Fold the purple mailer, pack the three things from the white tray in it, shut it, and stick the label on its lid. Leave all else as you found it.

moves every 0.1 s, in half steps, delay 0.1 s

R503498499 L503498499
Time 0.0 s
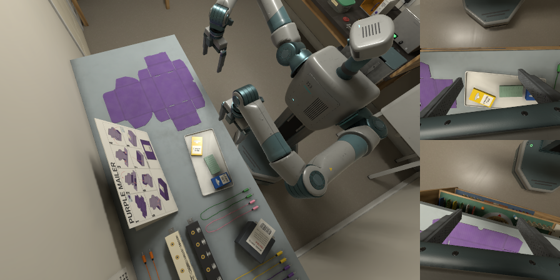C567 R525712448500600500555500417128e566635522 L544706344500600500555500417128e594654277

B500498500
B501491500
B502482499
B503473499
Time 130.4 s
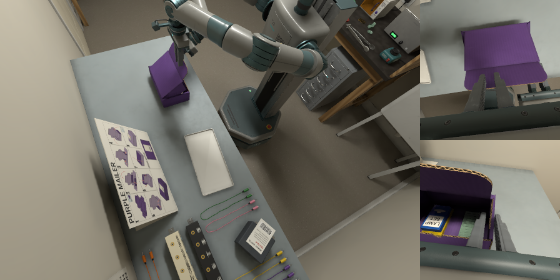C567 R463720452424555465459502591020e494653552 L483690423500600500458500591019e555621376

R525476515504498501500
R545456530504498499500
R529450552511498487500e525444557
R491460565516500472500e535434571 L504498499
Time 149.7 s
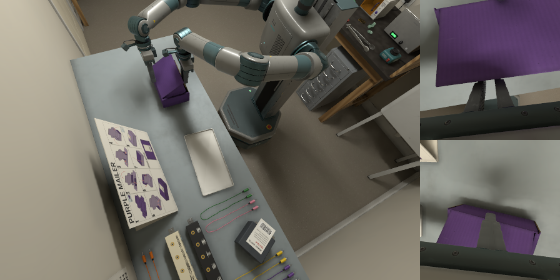C567 R448722418511595471462531587000e494658504 L489724425500600500461500592019e551634371

hold
R508478513501500498500
R511444531
R523432565497500497500
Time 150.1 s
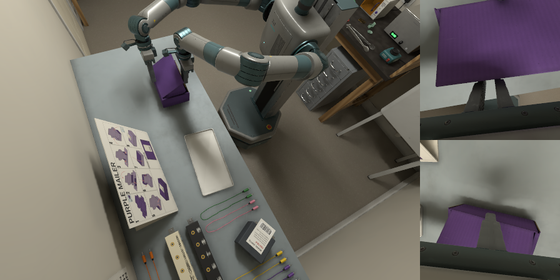C567 R449719420512595471463531587000e494656507 L488724424500600500461500592019e551634371

R530444586495500496500
R528490573495500496500
R520524540
R515538513
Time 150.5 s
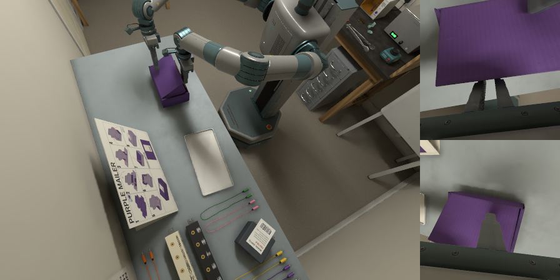C567 R454715432512594468463534586000e492653525 L488724424500600500461500592019e551635371

R509530503e497510501 L502510501
R510530501 L508498503
R506528500 L516486503
R506526502 L533468503
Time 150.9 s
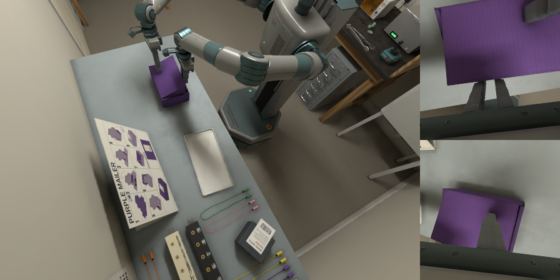C567 R455719432513594468463535586000e492654526 L489723425500600500461500592019e551634371

R506520502 L551450500e529458482
R506516502 L565436494
R504514501 L565436488
R504514501 L546454490
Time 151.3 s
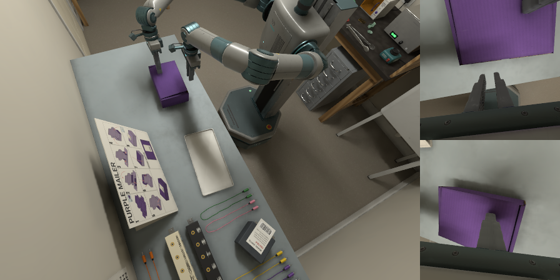C567 R455722433513594468463535586000e492655527 L499714424499600500461500592019e558625366

R502514501 L523478495
hold
hold
R502506501
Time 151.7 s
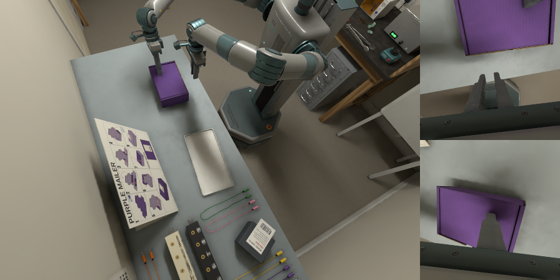C567 R455723433513594468463535586000e492656527 L501711423500600500461500592019e560623365

hold
hold
R494474513 L527492452491508501510
R485444527 L553486404482516503500
R466432550500502500500 L573478369475520504500
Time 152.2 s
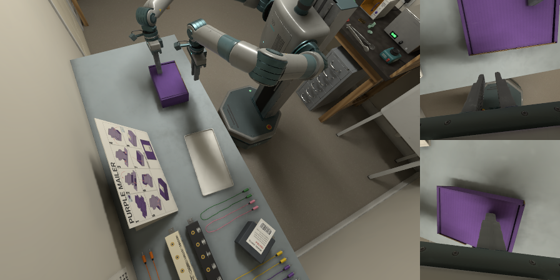C567 R454720435513594468463535586000e492654528 L505710416499600495464504593029e564622360

R460444563 L579478364473522504500e582472431
R468470552 L577478363474522502500e585476434
R482488528 L575480365474524502500e589482435
R495498509 L574480362472524501500e594490434
